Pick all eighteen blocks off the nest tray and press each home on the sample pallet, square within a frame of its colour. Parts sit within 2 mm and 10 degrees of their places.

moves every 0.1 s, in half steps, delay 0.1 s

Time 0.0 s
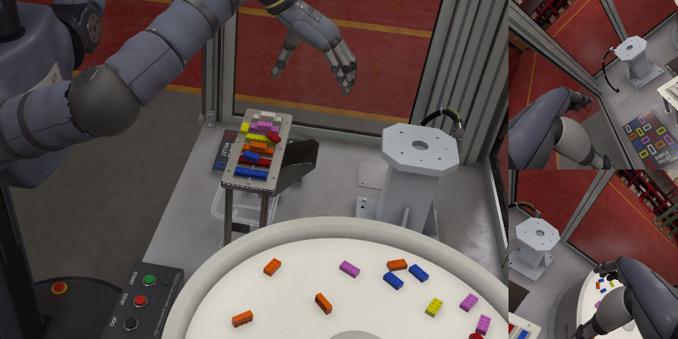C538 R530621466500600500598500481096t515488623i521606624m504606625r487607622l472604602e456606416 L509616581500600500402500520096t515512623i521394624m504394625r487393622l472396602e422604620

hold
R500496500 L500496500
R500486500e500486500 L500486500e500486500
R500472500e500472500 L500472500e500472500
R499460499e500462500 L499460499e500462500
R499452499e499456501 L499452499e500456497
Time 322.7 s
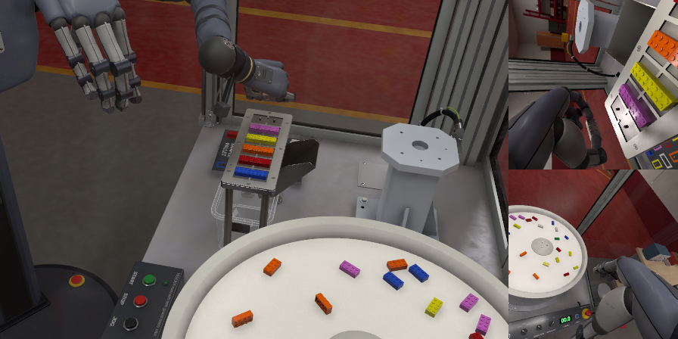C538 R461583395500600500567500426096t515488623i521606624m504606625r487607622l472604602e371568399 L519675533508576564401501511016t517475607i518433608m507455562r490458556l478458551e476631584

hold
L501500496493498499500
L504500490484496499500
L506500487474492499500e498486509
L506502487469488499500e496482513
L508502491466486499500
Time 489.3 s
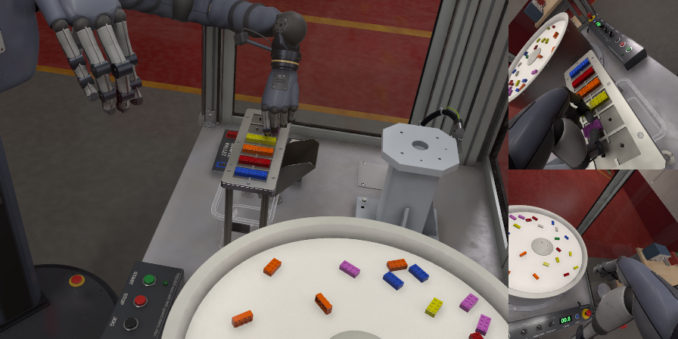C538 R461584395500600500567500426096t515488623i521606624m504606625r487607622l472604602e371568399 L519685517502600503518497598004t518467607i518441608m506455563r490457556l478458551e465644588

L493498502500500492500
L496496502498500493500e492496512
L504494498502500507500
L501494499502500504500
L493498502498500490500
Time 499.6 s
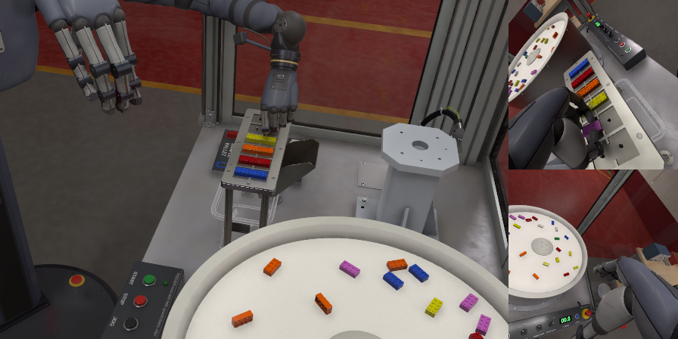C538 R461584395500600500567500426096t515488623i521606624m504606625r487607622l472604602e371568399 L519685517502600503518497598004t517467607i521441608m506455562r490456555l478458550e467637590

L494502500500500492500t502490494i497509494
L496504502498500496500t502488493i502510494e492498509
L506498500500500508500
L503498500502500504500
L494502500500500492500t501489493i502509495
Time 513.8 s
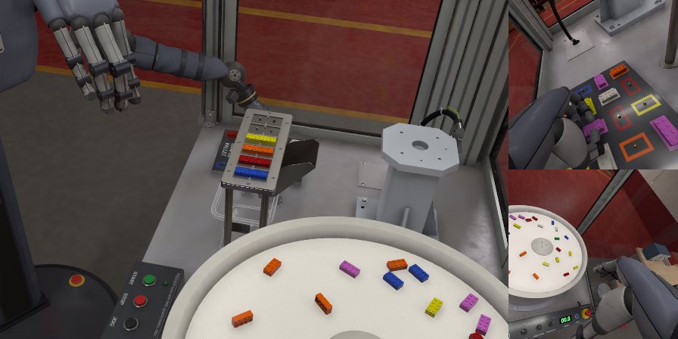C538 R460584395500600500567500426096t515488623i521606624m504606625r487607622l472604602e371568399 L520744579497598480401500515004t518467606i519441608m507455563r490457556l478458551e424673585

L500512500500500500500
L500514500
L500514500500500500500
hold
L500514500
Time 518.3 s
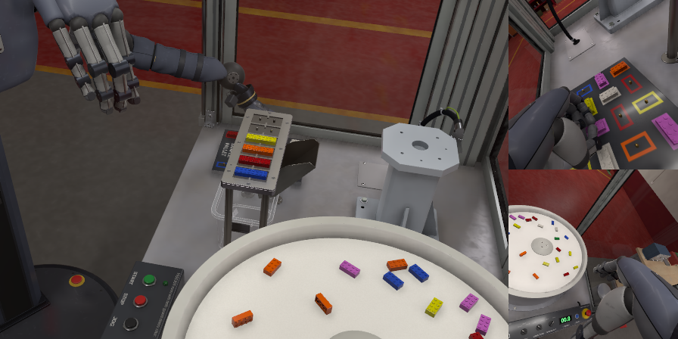C538 R460584395500600500567500426096t515488623i521606624m504606625r487607622l472604602e371568399 L521744580498599487401500515000t518460605i519445607m506457574r490460566l479461560e423673585

hold
Lt499504503i500501499
hold
L497508500
L493514502
L490520502500500503500
L490520502t499504503
L493520502
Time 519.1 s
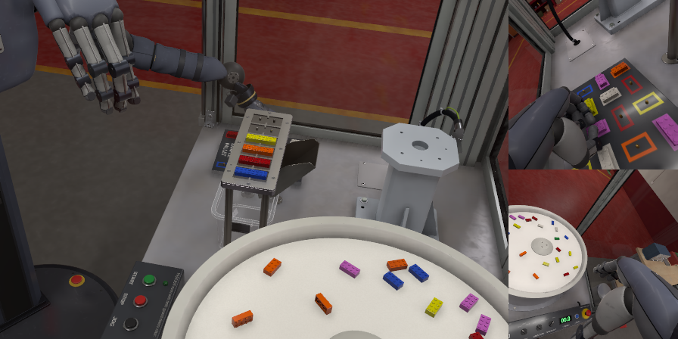C538 R460584395500600500567500426096t515488623i521606624m504606625r487607622l472604602e371568399 L521744580498599487401501515000t518461605i518443608m506457575r490460566l479461560e423673585

Lt499506504
Lt499507505
Li500501499
hold
L495516503t499515505i499494499
L495510503t499521505i498488499
L493498502t500524506i499489500
L494482500t500518504i499495501
L497466500t500506500
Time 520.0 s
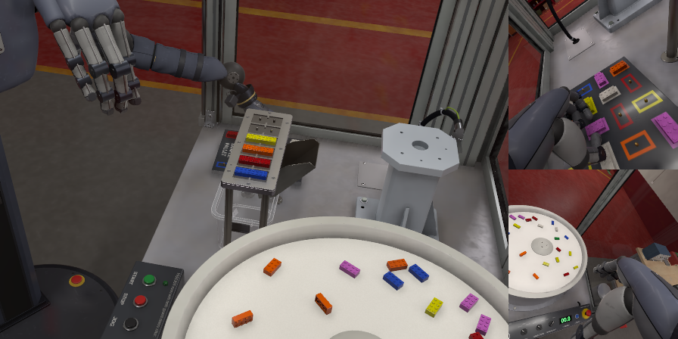C538 R461584395500600500567500426096t515488623i521606624m504606625r487607622l472604602e371569399 L520744580497599487401499515017t517477609i517433607m506457575r490460566l479461560e423672585

L499456501t499497498
L499460501t500491498
L500476500t500492498
hold
hold
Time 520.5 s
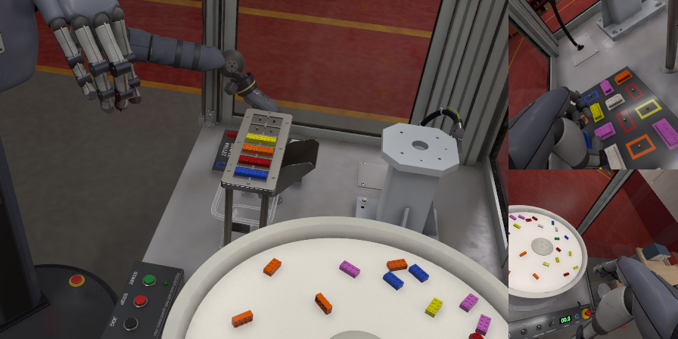C538 R460584395500600500567500426096t515488623i521606624m504606625r487607622l472604602e371568399 L520735580497599487401499515017t517476608i517432608m506457575r490460566l479461560e420670589

hold
L505480491500508500500t500498500i500503500
L515456481499516499500
L521432471499522499500t500498500
L523418462497528500500t500500499i501503499m500500499
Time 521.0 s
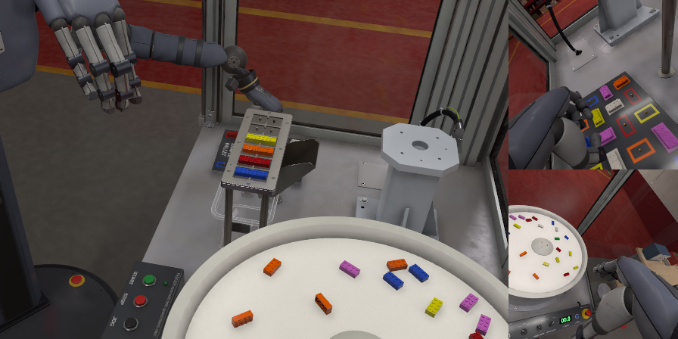C538 R461584395500600500567500426096t515488623i521606624m504606625r487607622l472604602e371568399 L521730578497599487402500521012t517473607i517434608m506457575r490460566l479461560e422668590

L522408458496532502500t500494497i501508496m500500497r500500498l500500498
L519408455496534502500t500499499i500502499m500499500r500500501l501500500
L514410451497536500500t500500501i499497501r500500501
L509414449496536499500m500500502l500500501
L503418449496536499500
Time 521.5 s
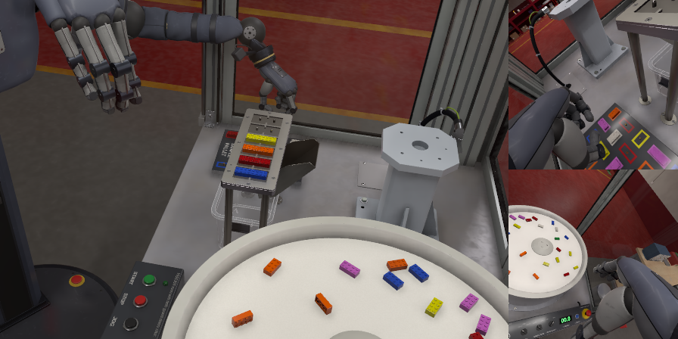C538 R461584395500600500567500426096t515488623i521606624m504606625r487607622l472604602e371568399 L526707567493599486412500548008t517470606i518437607m506456574r490460566l479461559e431660596

L500424446496536499500
L496428445497536497500
L494432444496536496500
L490438442497536495500
L485442438497534495500
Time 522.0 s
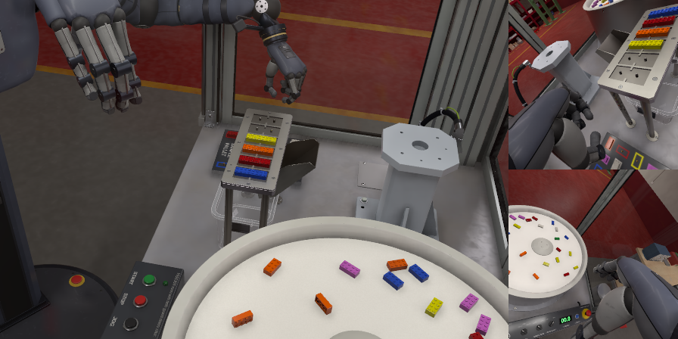C538 R461584395500600500567500426096t515488623i521606624m504606625r487607622l472604602e371568399 L526687552491599486433504574010t517471607i517435608m506457575r490460566l479461560e441654598

L481448437497534495500
L480454436498536493500
L477462433498536493500
L472468432498536493500
L471472434501534493500
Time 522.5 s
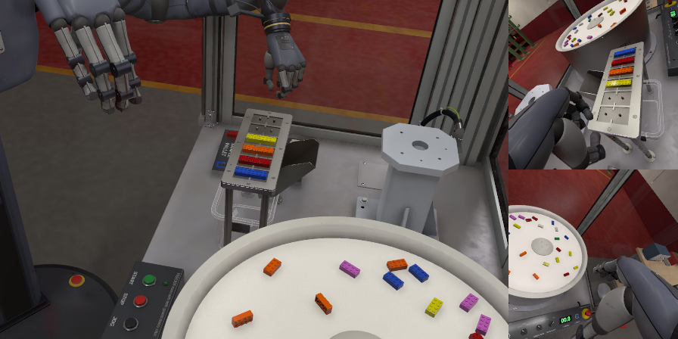C538 R461584395500600500567500426096t515488623i521606624m504606625r487607622l472604602e371568399 L521674536493599487461509592010t517471607i517435608m506457575r490460566l479461560e449650596

L471478431501534493500
L469486432500534492500e531478493
L469494432500536492500
L471502439501536493500
L476510446501534493500
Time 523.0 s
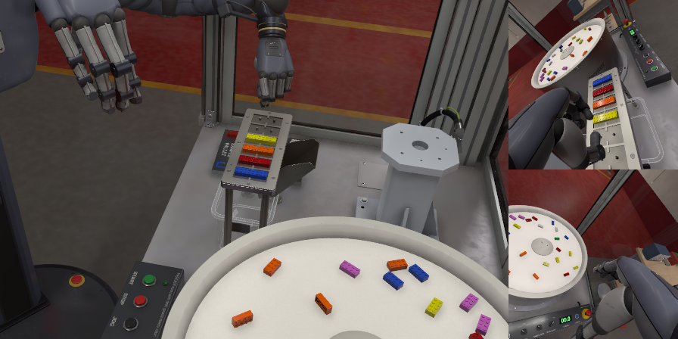C538 R461584395500600500567500426096t515488623i521606624m504606625r487607622l472604602e371568399 L513669518496599490493509599010t517471607i517435608m506457575r490460566l479461560e457644594

L482516460500530494500
L489522477500524497500
L495530490499514499500
L499532499
L499522501
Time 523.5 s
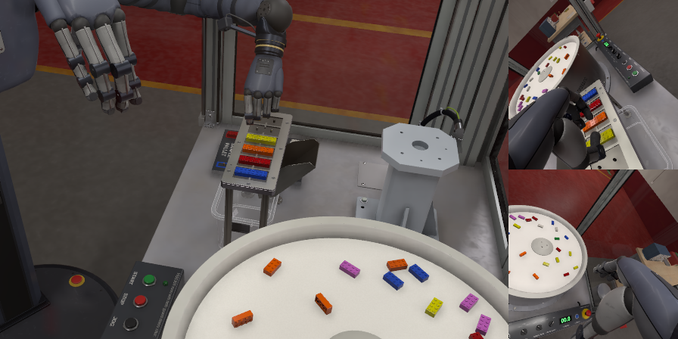C538 R461584395500600500567500426096t515488623i521606624m504606625r487607622l472604602e371568399 L509674508498600492518508598010t517471607i517435608m506457575r490460566l479461560e463641591

L499508501500500500500
hold
hold
L500518497
L500534497501500499500
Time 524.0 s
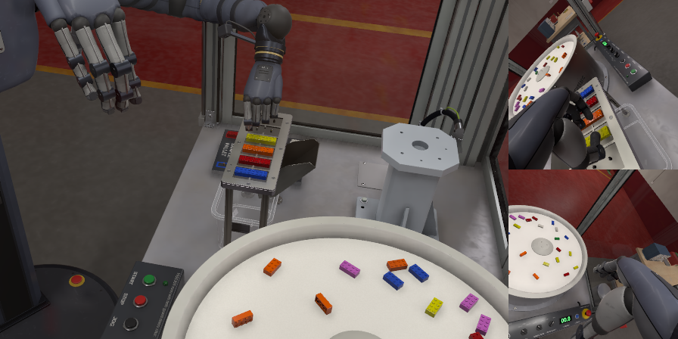C538 R461584395500600500567500426096t515488623i521606624m504606625r487607622l472604602e371568399 L509677509498600492519509598010t517471607i517435608m506457575r490460566l479461560e463643591

L500538500
L500530500
L499524501
L500518500
L500512500
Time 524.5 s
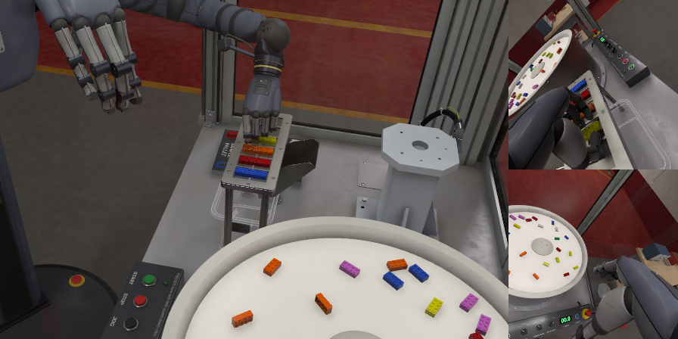C538 R461584395500600500567500426096t515488623i521606624m504606625r487607622l472604602e371568399 L509685508499600492519508598010t517471607i517435608m506457575r490460566l479461560e461645590

hold
hold
hold
Lt500495500i500504501
hold
Li501505500
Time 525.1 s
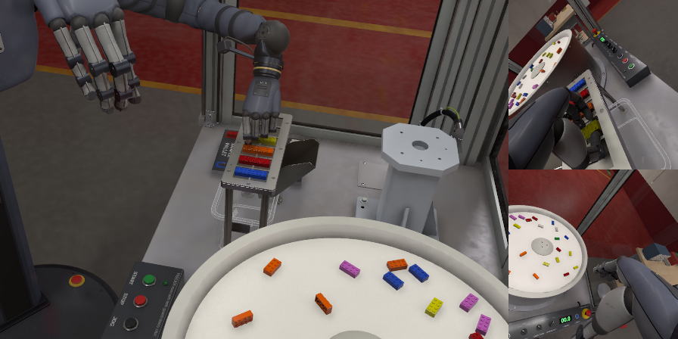C538 R460584395500600500567500426096t515488623i521606624m504606625r487607622l472604602e371568399 L509686508499600491519509598009t518470607i518435608m506457574r490460566l479461560e461646590

Lt500502500i501505500
L500506500i501505500
Lt500495496i501507496m500500499r500500499l500500499
Lt501485492i502513491m500500497r500500497l501500497
Lt503479488i504518487
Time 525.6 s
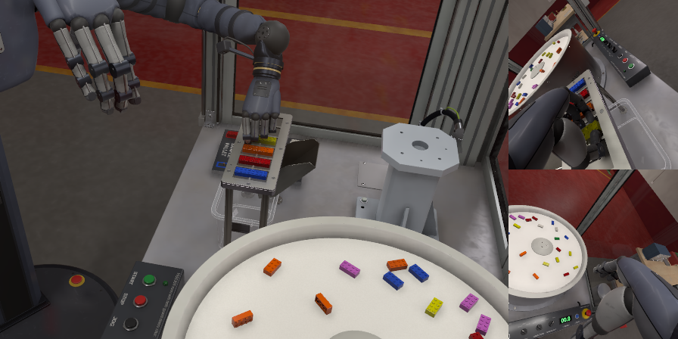C538 R460584395500600500567500426096t515488623i521606624m504606625r487607622l472604602e371568399 L509686508499600492519508598004t518468606i519441608m506457574r490460566l479461560e461646590

Lm500500497r500500497l501499497
Lt503478487i505520486m500500497r500500497l501500497
Lm500500497r500500497l500500498
Lm500500497r500500497l500500498
hold
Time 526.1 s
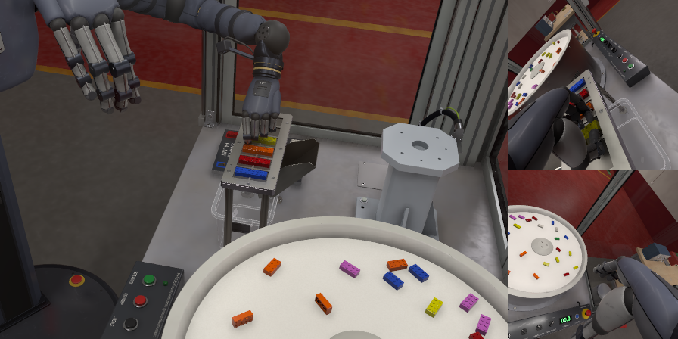C538 R460584395500600500567500426096t515488623i521606624m504606625r487607622l472604602e371568399 L509686508499600492519508598003t518467606i518441608m506457569r490460561l479461555e461646590

Li505521486m500500497r500499497l500499498
hold
Lm500500497l500499498
Lm500499498r499499499
hold
hold
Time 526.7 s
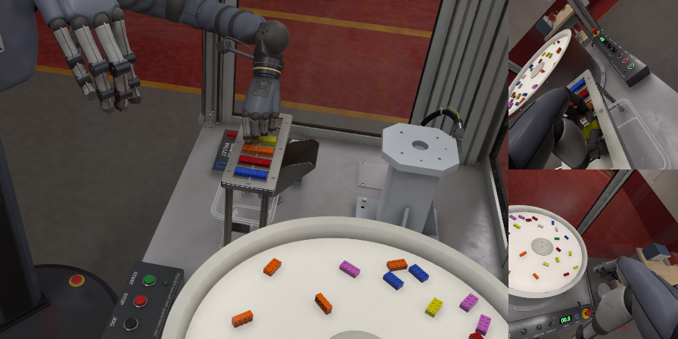C538 R460584395500600500567500426096t515488623i521606624m504606625r487607622l472604602e371568399 L509686508499600492519508598004t518467606i518441608m506456564r490459557l478459552e461646590

L500504500m500499499r500499499l500499499
hold
L500502500
hold
L500500500
L500500500501500501500
L500498500503500500500t503480488i505519486r500499499
L500498500503500500500t502484491i503516490m500500499
L500498500503500500500t501489494i502512493m500499498l500499499
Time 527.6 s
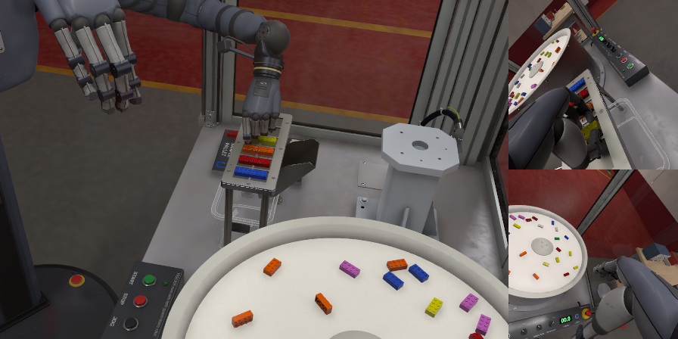C538 R461584395500600500567500426096t515488623i521606624m504606625r487607622l472604602e371568399 L509686508499600493519507598004t518467607i518441608m506455563r490457556l478458551e462645590

L500496500504500498500t501490495i502510494m500500499
L499496499504500498500
Lt502488493i503512492l500501501
L500496500503500500500t502485492i503514491m500500501e506488503
L499494499504500498500t501483490i502516489
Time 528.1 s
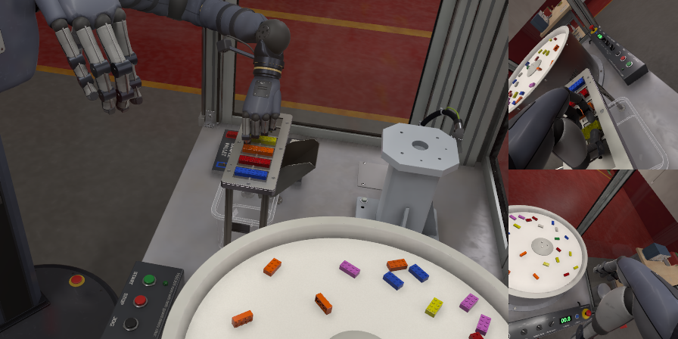C538 R461584395500600500567500426096t515488623i521606624m504606625r487607622l472604602e371568399 L509686508499600496519504598004t518467607i520441608m506455562r490457555l478458550e463644590

L499494499504500498500t502481489i503518488l501500500
L500494500503500500500t502479486i504519486
L499494499503500500500t502478485i504520485
L499492499
L499492499501500499500i504520485
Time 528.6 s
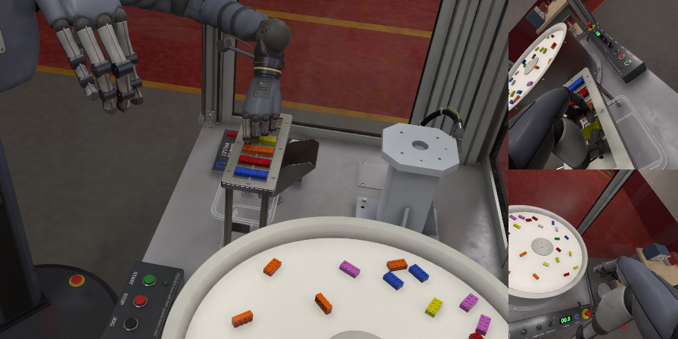C538 R461584395500600500567500426096t515488623i521606624m504606625r487607622l472604602e371568399 L509685508500600500519501598004t519467607i519441608m506455563r490457555l478458550e464642590

L499490499
hold
L499488499
L499488499
L499486499
L499484499501500499500
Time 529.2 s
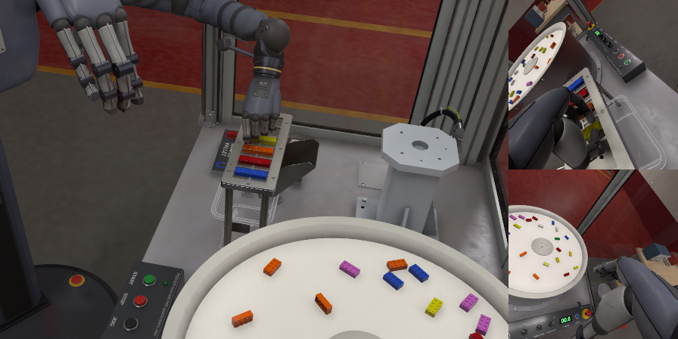C538 R461584395500600500567500426096t515488623i521606624m504606625r487607622l472604602e371568399 L509685508500600500519500598004t518467608i518441609m506455563r490457555l478458550e465641590

L500484497t502476484i505523483
L504482496501500501500
L501488499499498501500
L493500502496498499500
L493498502497500497500
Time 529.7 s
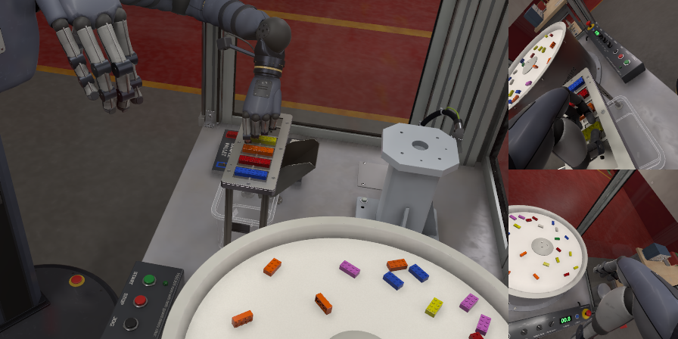C538 R461584395500600500567500426096t515488623i521606624m504606625r487607622l472604602e371568399 L509685508499600500519500598003t518467609i518442611m506455563r490457555l478458550e465640590

L501488499503500500500
hold
L494498500499500499500
hold
L501486499501500501500
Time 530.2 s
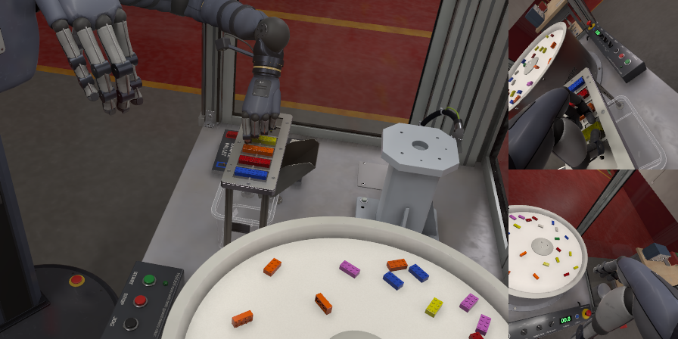C538 R461584395500600500567500426096t515488623i521606624m504606625r487607622l472604602e371568399 L509685508501600500518500598004t518467609i518442610m506455563r490457555l478458550e465641590

hold
L494498500499500499500
hold
L501484499501500501500
L501486499
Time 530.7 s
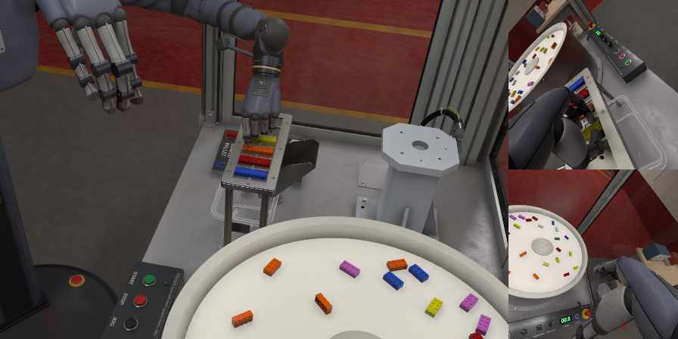C538 R461584395500600500567500426096t515488623i521606624m504606625r487607622l472604602e371568399 L509685508500600500519500598003t518467609i518442611m506455563r490457555l478458550e464641590

L494498500497500497500
hold
L500484497503500500500
hold
L494498500497500500500
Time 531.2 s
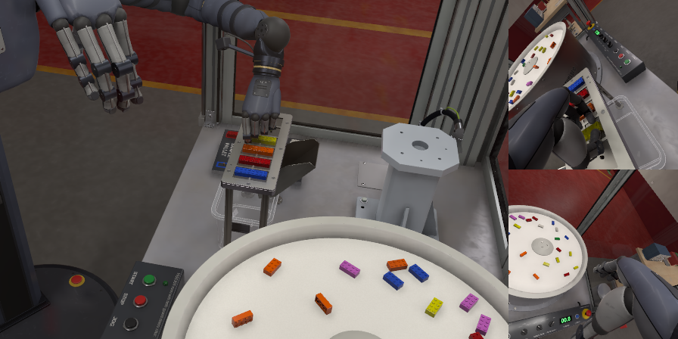C538 R461584395500600500567500426096t515488623i521606624m504606625r487607622l472604602e371568399 L509684508500600502519498598003t518467609i518442611m506455563r490457555l478458550e465641590

hold
L500482497503500500500
hold
L494498500499500499500
hold
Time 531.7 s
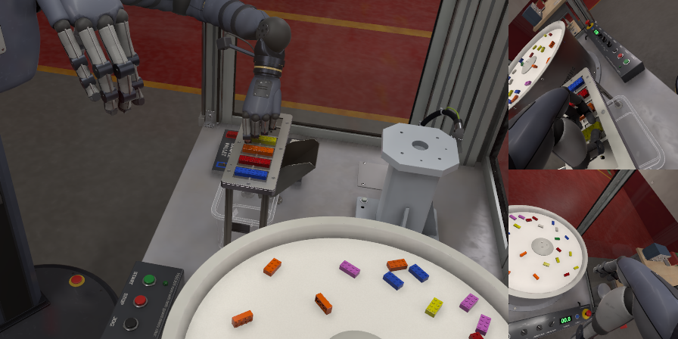C538 R461584395500600500567500426096t515488623i521606624m504606625r487607622l472604602e371568399 L509684508499600502519498598003t518467609i518442611m506455563r490457555l478458550e465640590

L500482497501500501500
hold
L494498500497500497500
hold
L500482497501500501500
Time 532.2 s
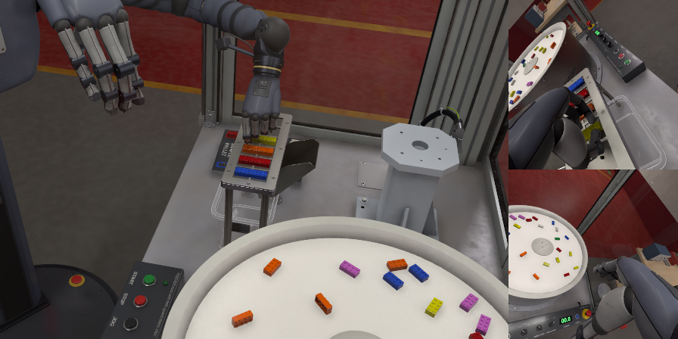C538 R461584395500600500567500426096t515488623i521606624m504606625r487607622l472604602e371568399 L509684508501600500519500598003t518467609i518442611m506455563r490457555l478458550e464641590

hold
L494498500499500499500
hold
L500482497503500500500e511484499
L500484497e514480499
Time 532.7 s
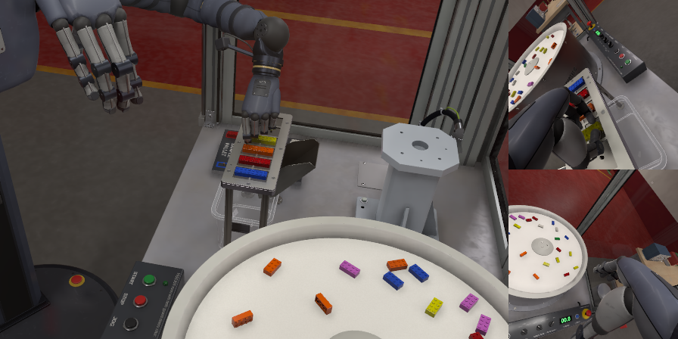C538 R461584395500600500567500426096t515488623i521606624m504606625r487607622l472604602e371568399 L509684508500600500519500598003t518467609i518442611m506455563r490457555l478458550e464642590

L494498500496500499500
hold
L500482497503500500500
L504480496506500503500
L501486499500500500500
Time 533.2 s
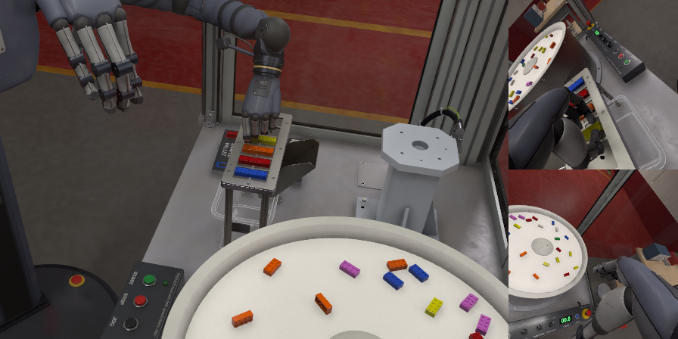C538 R461584395500600500567500426096t515488623i521606624m504606625r487607622l472604602e371568399 L509684508499600502519498598003t518467609i518442611m506455563r490457555l478458550e465640590

L500490500t502475482i505522481
L499492499
hold
hold
hold
L494498500496498499500
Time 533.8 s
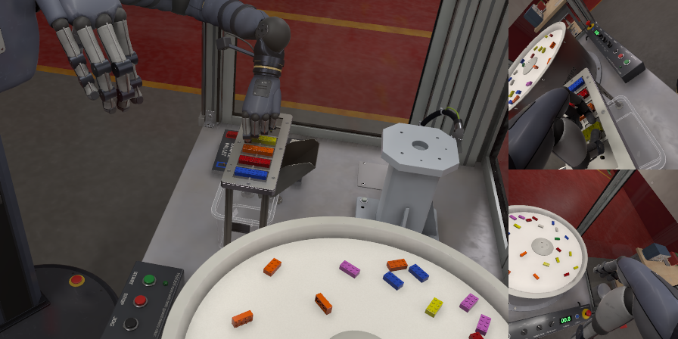C538 R461584395500600500567500426096t515488623i521606624m504606625r487607622l472604602e371568399 L509684508500600501519499598003t518467609i518442611m506455563r490457555l478458550e465640590

L492502503
L497490500501500501500
L504480496506502503500
L499490499
L493500502496500496500
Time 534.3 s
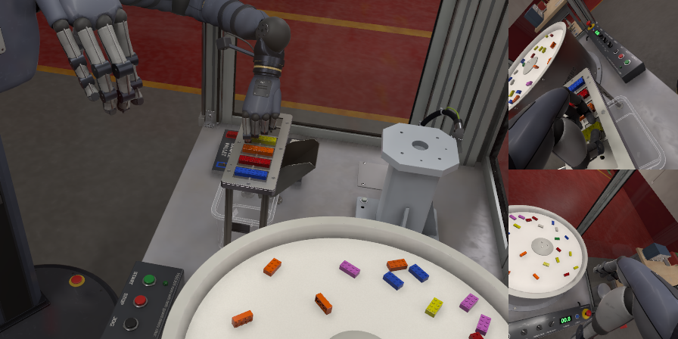C538 R461584395500600500567500426096t515488623i521606624m504606625r487607622l472604602e371569399 L509684508499600502519499598003t518467609i518442611m506455563r490457555l478458550e465640590

L497490500499500499500
L503480497503500503500
L499490499501500501500
L493502502496500496500
L497490500499500499500
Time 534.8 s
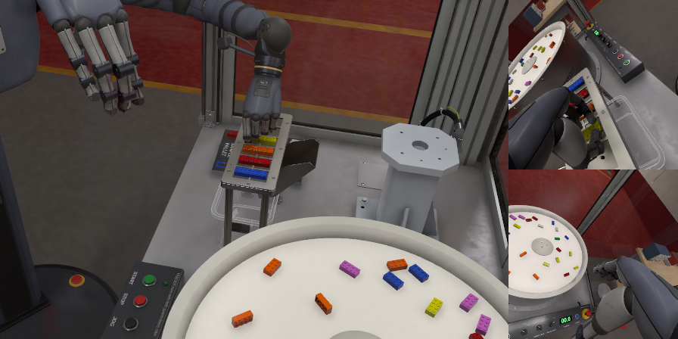C538 R461584395500600500567500426096t515488623i521606624m504606625r487607622l472604602e371568399 L509684508499600501519499598003t518467609i518442611m506455563r490457555l478458550e465641590

L503480497504500501500
L499490499501500501500
L493502502494500497500
L497490500499500499500
L503480497506500503500
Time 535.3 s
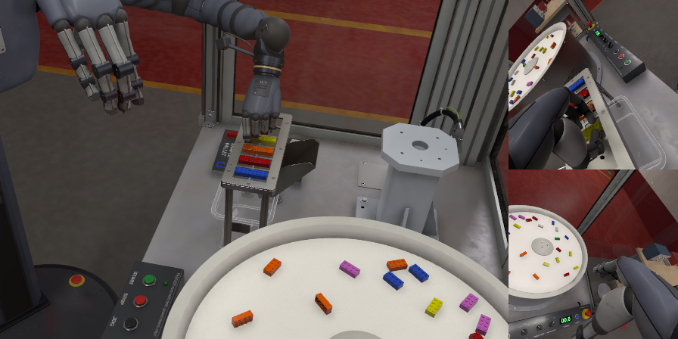C538 R461584395500600500567500426096t515488623i521606624m504606625r487607622l472604602e371568399 L509684508500600499519501598003t518467609i518442611m506455563r490457555l478458550e464642590

L499490499501500501500
L493500502494500497500
L497490500499500499500
L503480497504500501500
L499490499503500500500
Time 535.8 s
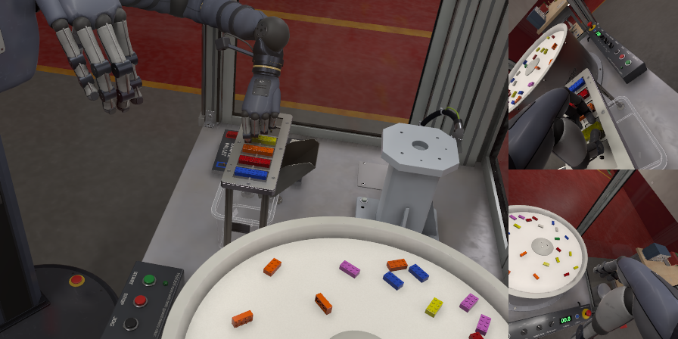C538 R461584395500600500567500426096t515488623i521606624m504606625r487607622l472604602e371568399 L509684508500600500519500598003t518467609i518442611m506455563r490457555l478458550e464642590

L493502502496500496500
L497490500499500499500
L503480497506500503500e518476498
L499490499501500501500e506488503
L493502502494498497500
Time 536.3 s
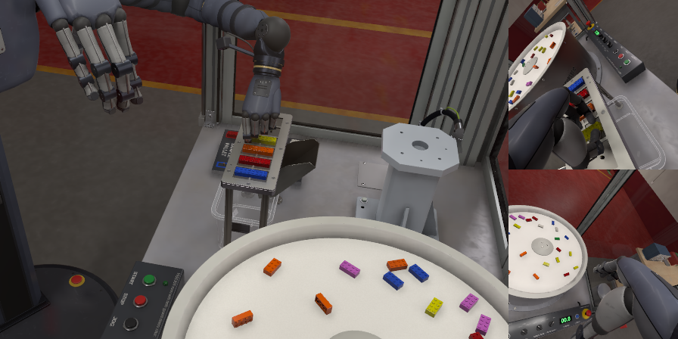C538 R461584395500600500567500426096t515488623i521606624m504606625r487607622l472604602e371568399 L509684508499600502519498598003t518467609i518442611m506455563r490457555l478458550e466640590

L497490500499500499500
L503480497504500501500
L499490499501500501500
L493502502494500497500
L497490500499500499500
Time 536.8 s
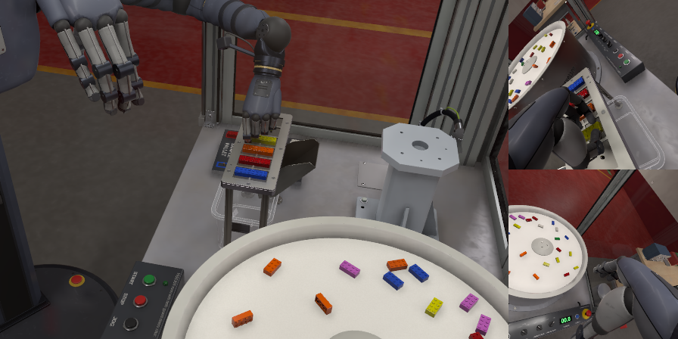C538 R461584395500600500567500426096t515488623i521606624m504606625r487607622l472604602e371569399 L509684508499600501519499598003t518467609i518442611m506455563r490457555l478458550e465640590

L503480497504500501500
L499490499501500501500
L493502502494500497500
L497490500499500499500
L503480497506500503500
